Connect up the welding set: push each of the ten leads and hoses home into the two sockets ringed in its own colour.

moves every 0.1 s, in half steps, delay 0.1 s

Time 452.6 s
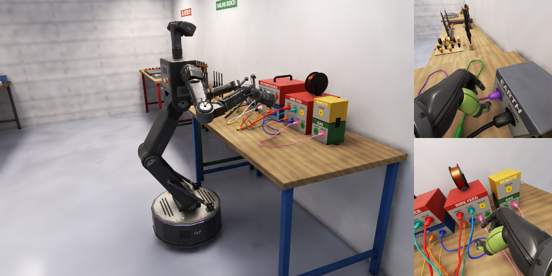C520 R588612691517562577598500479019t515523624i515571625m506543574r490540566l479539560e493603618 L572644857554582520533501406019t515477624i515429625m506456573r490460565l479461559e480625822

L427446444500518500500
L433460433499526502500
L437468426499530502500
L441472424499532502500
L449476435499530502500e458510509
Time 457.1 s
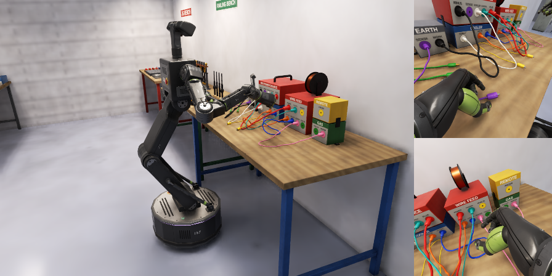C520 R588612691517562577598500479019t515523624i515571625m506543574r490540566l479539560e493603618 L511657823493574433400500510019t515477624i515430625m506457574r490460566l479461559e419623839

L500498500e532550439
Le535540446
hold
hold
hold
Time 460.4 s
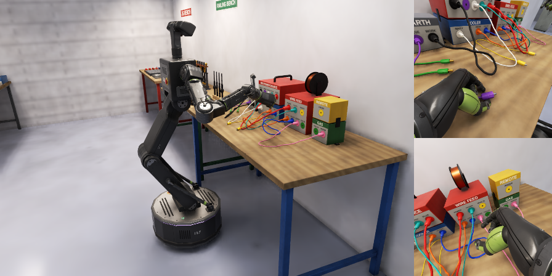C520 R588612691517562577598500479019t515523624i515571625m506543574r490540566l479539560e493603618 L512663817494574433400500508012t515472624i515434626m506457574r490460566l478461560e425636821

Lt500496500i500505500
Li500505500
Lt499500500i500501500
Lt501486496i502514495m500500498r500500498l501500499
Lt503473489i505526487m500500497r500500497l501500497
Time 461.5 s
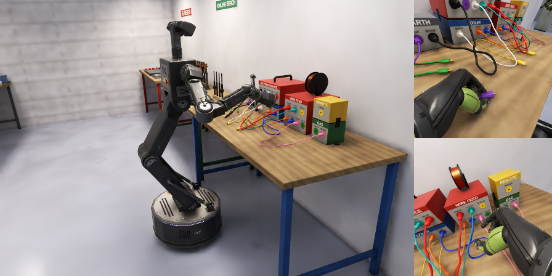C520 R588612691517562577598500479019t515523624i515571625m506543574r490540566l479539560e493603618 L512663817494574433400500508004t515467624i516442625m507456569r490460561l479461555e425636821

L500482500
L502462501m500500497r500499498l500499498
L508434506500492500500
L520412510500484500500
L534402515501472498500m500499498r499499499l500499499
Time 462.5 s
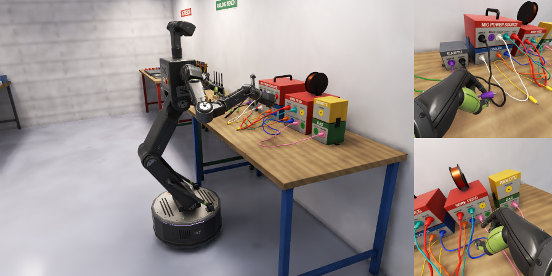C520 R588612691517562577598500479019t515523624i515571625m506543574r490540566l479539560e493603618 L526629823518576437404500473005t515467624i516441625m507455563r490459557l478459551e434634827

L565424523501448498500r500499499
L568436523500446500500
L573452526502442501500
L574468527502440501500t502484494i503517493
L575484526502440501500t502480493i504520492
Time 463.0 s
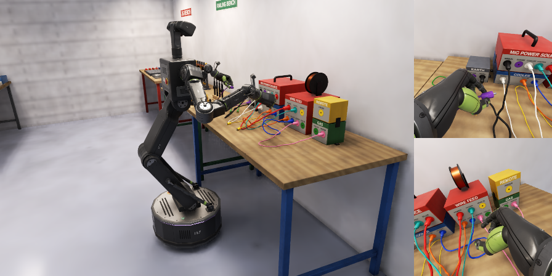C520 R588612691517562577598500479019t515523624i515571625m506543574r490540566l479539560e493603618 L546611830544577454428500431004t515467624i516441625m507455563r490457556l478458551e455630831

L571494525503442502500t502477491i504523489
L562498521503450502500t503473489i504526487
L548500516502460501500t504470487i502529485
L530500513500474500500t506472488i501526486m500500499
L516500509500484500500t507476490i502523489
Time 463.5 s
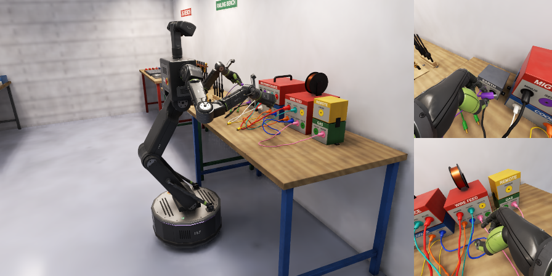C520 R588612691517562577598500479019t515523624i515571625m506543574r490540566l479539560e493603618 L565609837559579480468500405003t513467623i518442625m507455563r490457556l478458551e475626824

L505500506t507484495i501515494r500499499
Lt506486496i500514495r500499500
L497498500501500498500
Li502514495
hold
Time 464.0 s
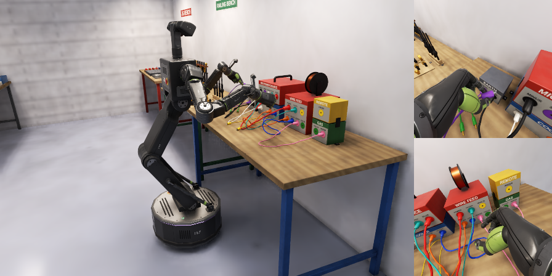C520 R588612691517562577598500479019t515523624i515571625m506543574r490540566l479539560e493603618 L567609838560578485475500403005t517467624i516441625m507455562r490457555l478458551e478626823

hold
hold
L496500502
Lt500485495
hold
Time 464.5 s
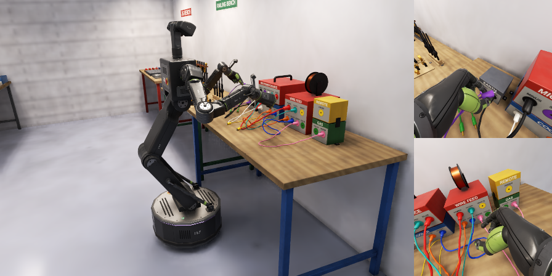C520 R588612691517562577598500479019t515523624i515571625m506543574r490540566l479539560e493603618 L567609838560578485475500403005t517467624i516441625m507455562r490457556l478458551e477626822

hold
hold
B500499500
B499494502
B499486506
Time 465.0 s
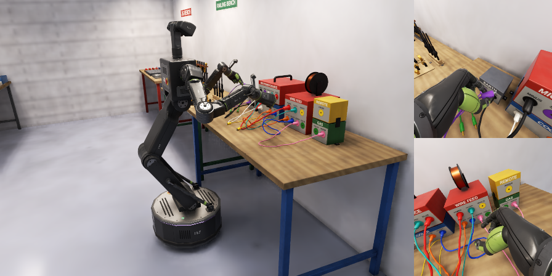C520 R588612691517562577598500479019t515523624i515571625m506543574r490540566l479539560e493603618 L567609838560578485475500403004t517467624i516441625m507455562r490457556l478458551e477626822

B498476511
L500496493 B497466514
L502496491502500501500 B496458517
B496452520
L500498497 B496447522
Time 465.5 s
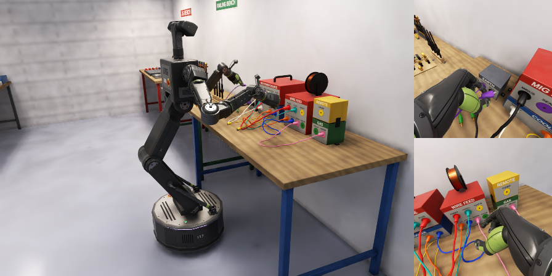C520 R593612683514562577598500483019t515523624i515571625m506543574r490540566l479539560e501603606 L566609829561578487479500402004t517467624i516441625m507455562r490457556l478458551e478626810

B496444523
B496442524
B496442525
B496443524
B496447522
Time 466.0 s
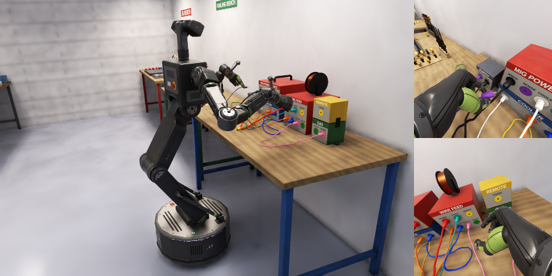C520 R606612666507562579600500492019t515523624i515571625m506543574r490540566l479539560e521603582 L567609810561579493488501401004t517467624i516441625m507455562r490457556l478458551e480626783

B497452520
B497459517
B497466514
B498475511
B499484507
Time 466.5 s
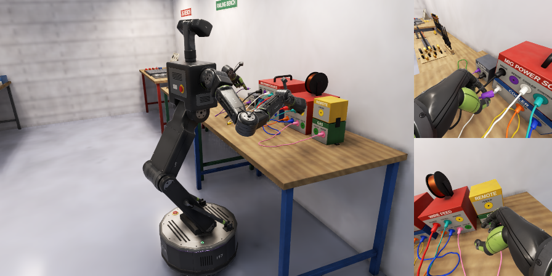C520 R618612654501561579600500499019t515523624i515571625m506543574r490540566l479539560e539603564 L568609794562579498495501400004t516467624i516441625m507455562r490457556l478458551e483626761

hold
hold
hold
hold
hold
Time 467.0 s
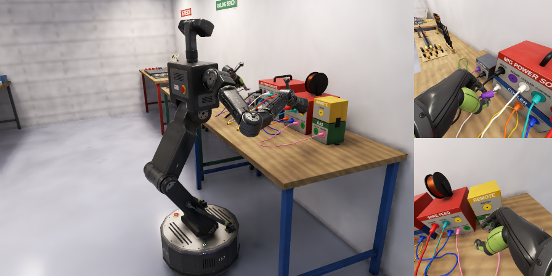C520 R619611653500562579600500500019t515523624i515571625m506543574r490540566l479539560e542603561 L568610792562579498497500400004t516467624i516441625m507455562r490457556l478458551e483626758

hold
hold
hold
hold
L502502504500494500500
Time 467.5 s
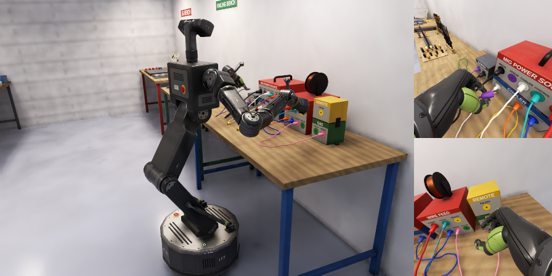C520 R620612652500561579600500500019t515523624i515571625m506543574r490540566l479539560e542603561 L568609791562579498497501400004t516467624i516441625m507455562r490457556l478458551e484626757

L512508507500484500500
L524516511500470500500e531490488
L538522516500460500500e537478500
L552530521498458499500e543466509
L558536526498464499500t500484494i502517493e550464502
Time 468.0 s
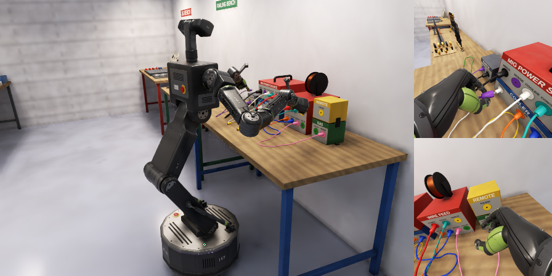C520 R620612652500562579600500500019t515523624i515571625m506543574r490540566l479539560e542603561 L574613794561579510516500401004t516467624i516441625m507455562r490457556l478458551e489624756

L557532524500478500500e544468500
L550524520t501480493i503520491e532468511
L535510516t503477491i505523490e519474511
L520500510t503473489i505526488e515482503
L509498504t503474490i505524489
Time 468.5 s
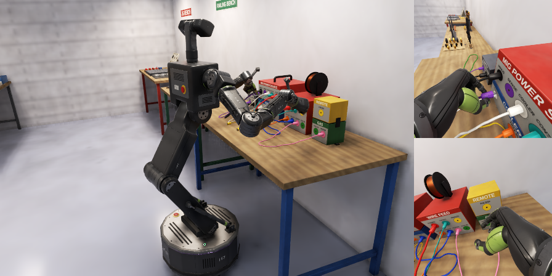C520 R620612652500562579600500500019t515523624i515571625m506543574r490540566l479539560e542603561 L588621801558579521534500406004t515467624i516442625m507455562r490457556l478458551e499615758

Lt502483494i503517493
Lt502486496i503514495
hold
Lt502485495
hold
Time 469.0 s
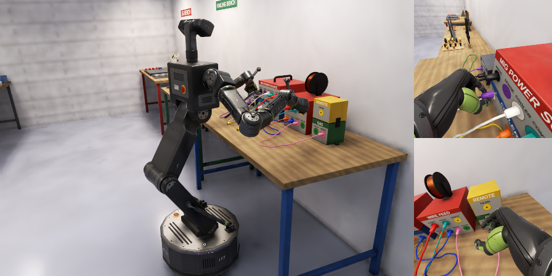C520 R620612652500562579600500500019t515523624i515571625m506543574r490540566l479539560e542603561 L590621801558579520533500406005t515468624i517441625m507455562r490457556l478458551e500614758

hold
L504498501500498500500
L510498503500494503500
L521498505498492506500
L525500506498490506500
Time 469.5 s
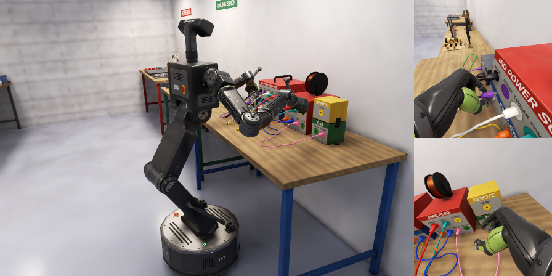C520 R619612652500562579600500500019t515523624i515571625m506543574r490540566l479539560e542603561 L591621801557579522535500406004t515467624i517441625m507455562r490457556l478458551e502612758

L521498505498492503500
L512498507
L504496505
hold
hold
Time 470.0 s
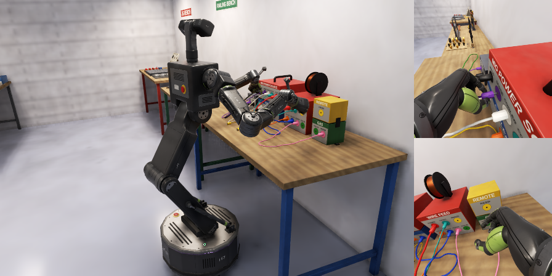C520 R620612652500562579600500500019t515523624i515571625m506543574r490540566l479539560e542603561 L597621803553582523540500408004t515467624i517441625m507455562r490457556l478458551e509607756

Lt503485495i501515494
hold
L500498500499498504500
L500498500497496508500
L502496501498496506500
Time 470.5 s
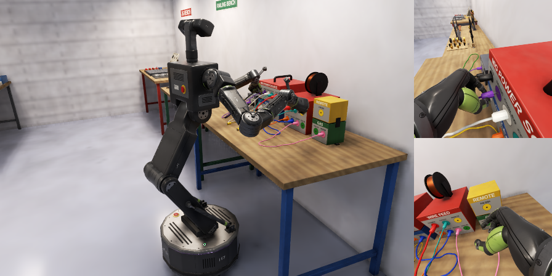C520 R620612652500562579600500500019t515523624i515571625m506543574r490540566l479539560e542603561 L597621803551583523541500409004t516467624i516441625m507455562r490457556l478458551e509606755

L502498501
L502498501
L502496504
Lt503483494i503516494
Lt504480493i504520492
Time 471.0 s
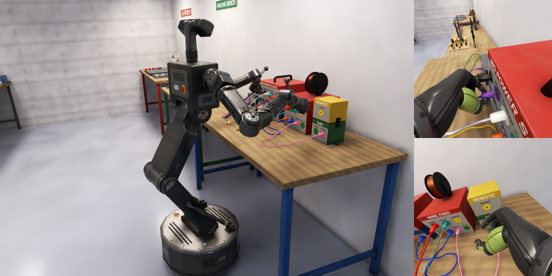C520 R619612652500562579600500500019t515523624i515571625m506543574r490540566l479539560e542603561 L597621803549584523542501409004t515467624i516441625m507455562r490457556l478458551e512603755

Lt505477491i504523490
Lt505474489i504527487
L503498500t505471487i503530484
Lt506468485i505533482
L497498498t507468485i506532483
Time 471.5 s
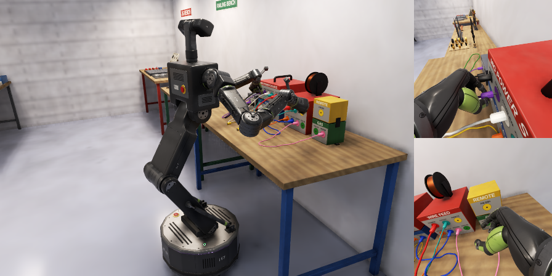C520 R619612652500562579600500500019t515523624i515571625m506543574r490540566l479539560e542603561 L597621803549584523542501409003t514466623i516441625m507455562r490457556l478458551e512603755

L492498497
L491498498
Lt504475489i505526488
L493496500t503483494i503518493m500499499r499500499
Lt502487496i502514495
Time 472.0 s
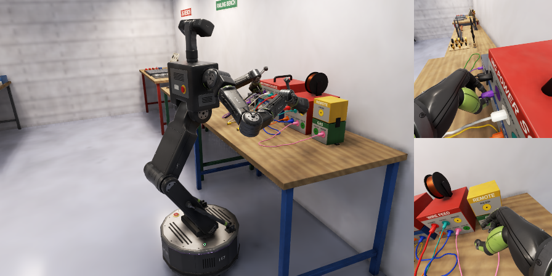C520 R620612652500562579600500500019t515523624i515571625m506543574r490540566l479539560e542603561 L597621802549584523542501409003t517466624i516441625m507455562r490457556l478458551e511604755

Lm499500500
Lm500501501
hold
L497498500499506502500
L494498501499514502500
